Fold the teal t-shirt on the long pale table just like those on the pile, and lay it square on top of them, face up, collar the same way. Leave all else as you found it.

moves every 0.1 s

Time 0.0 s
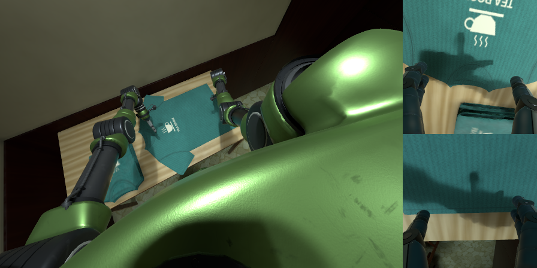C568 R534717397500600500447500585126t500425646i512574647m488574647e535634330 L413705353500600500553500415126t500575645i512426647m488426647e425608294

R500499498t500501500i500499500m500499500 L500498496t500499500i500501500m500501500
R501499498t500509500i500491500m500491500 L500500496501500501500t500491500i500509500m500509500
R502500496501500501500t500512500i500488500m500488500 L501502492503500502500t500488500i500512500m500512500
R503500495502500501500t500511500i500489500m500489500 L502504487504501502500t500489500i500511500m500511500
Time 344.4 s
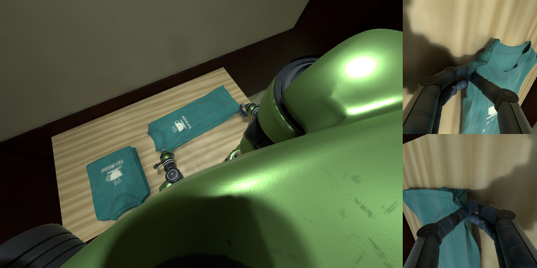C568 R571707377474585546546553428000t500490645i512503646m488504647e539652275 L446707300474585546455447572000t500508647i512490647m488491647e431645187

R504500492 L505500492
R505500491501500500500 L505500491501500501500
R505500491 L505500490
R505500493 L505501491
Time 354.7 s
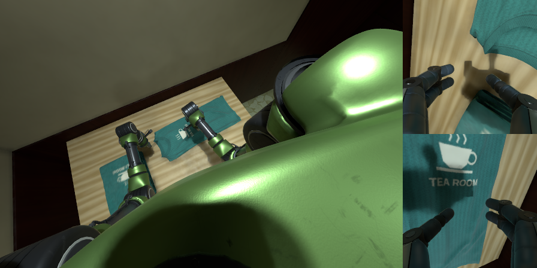C568 R483712354478591535434459563050t500466645i512533646m488533646e539652279 L405712325478591535566540437050t500534645i512467646m488467646e439650237

R474500490501480490500 L494500512502480490500
R474500490501480490500 L494500512501480491500
R474500490501479491500 L494500512501480491500
R475500490500479491500 L495500511500480491500
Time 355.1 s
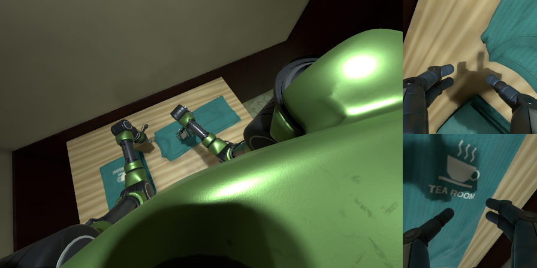C568 R474712350481593532416468544050t500466645i512533646m488533646e534651283 L403712329481593531584532456050t500534645i512467646m488467646e436648241

R476500490500479491500 L495500511500479491500
R476500490500479491500 L496500510500479491500
R477500490499479492500 L496500510500479491500
R478500490499479492500 L497500509500479491500
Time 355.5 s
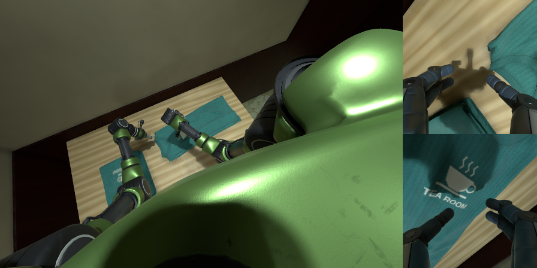C568 R465712347484595527405478521050t500466645i512533646m488533646e528651286 L402713333484595526595522478050t500534645i512467646m488467646e433647245

R480500490499479492500 L497499509500479492500
R481500491499479492500 L498499508499479492500
R483500491499479493500 L499499507499479493500
R484499491499478493500 L499500506499479493500
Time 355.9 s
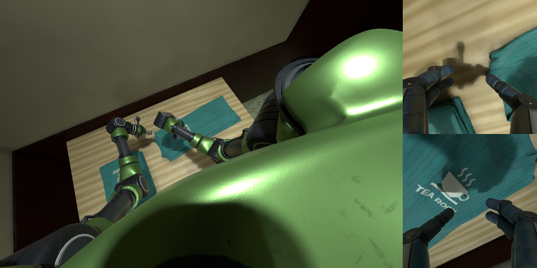C568 R458713344487597522401487497050t500466645i512533646m488533646e523649287 L401713336487597521599513503050t500534645i512467646m488467646e432646248

R486500491499478494500 L500500506499478493500
R487499491499478494500 L500500506499478494500
R488500492499479494500 L501500506499478494500
R488500492499478494500 L502499506499478494500
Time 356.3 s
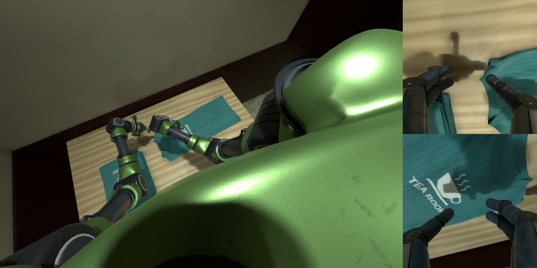C568 R454713341489598517404495471050t500466645i512533646m488533646e520649287 L400713338490598517595505529050t500534645i512467646m488467646e431645249

R488500492499478494500 L503499506499478494500
R488500492498478495500 L503499506499478495500
R489500492498478495500 L504500506499479495500
R490500493498478495500 L504500506498479495500
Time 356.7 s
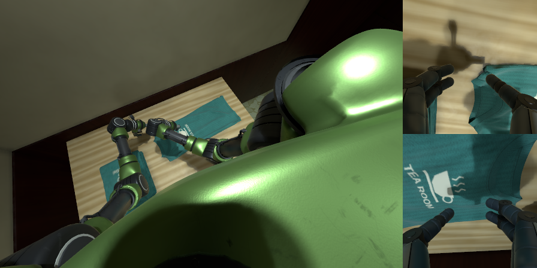C568 R449713338492599512415500447050t500466645i512533646m488533646e517648287 L401713340493599512585500553050t500534645i512467646m488467646e431645248

R490500493498478495500 L505500506498478495500
R491500493498478496500 L505499506498478496500
R491500493497478496500 L506499506497478496500
R492499493497478496500 L506499506497478496500
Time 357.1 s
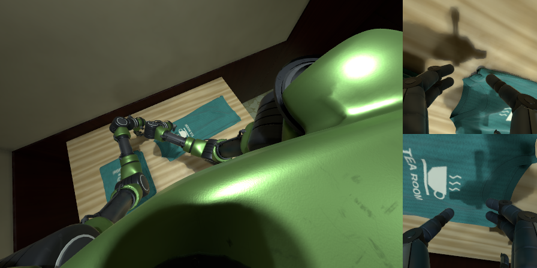C568 R446713336495600508432503426050t500466645i512533646m488533646e516648286 L403714342496600508568497574050t500534645i512467646m488467646e432645249

R493499494497478497500 L506499506497478496500
R494500494497478497500 L507500506497478497500
R495500494496478497500 L507500505497478497500
R495500495497479497500 L508499505497479498500
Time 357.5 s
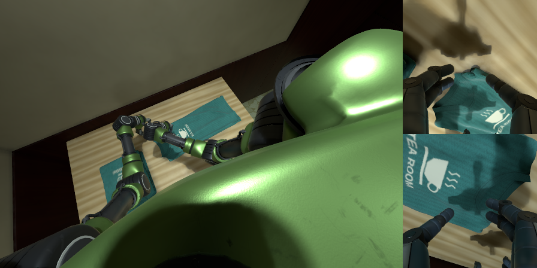C568 R443714334498600503454502411050t500466645i512533646m488533646e516648286 L405714345499600503546498589050t500534645i512467646m488467646e433645250

R497499496498485499500 L506499503498485498500
hold
hold
R501499500500500500500
